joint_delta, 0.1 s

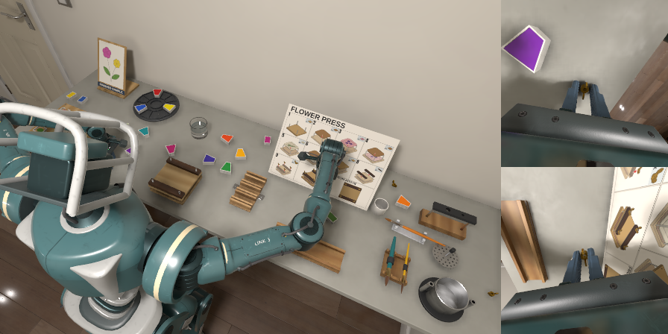R joints 81 49 -75 56 80 -93 -97, 568 -439 116, 1 0 -100, 97 22 0, 14. L joints -55 115 23 112 92 -54 -44, 372 374 14, -1 0 -100, -99 -15 1, 22. Torso joints 411. Base. Camera -145 -450 1046, 58 23 -78, 42 -91 4

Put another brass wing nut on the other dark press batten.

R501497500496499499499486 L486512494492501520501500 B500500500
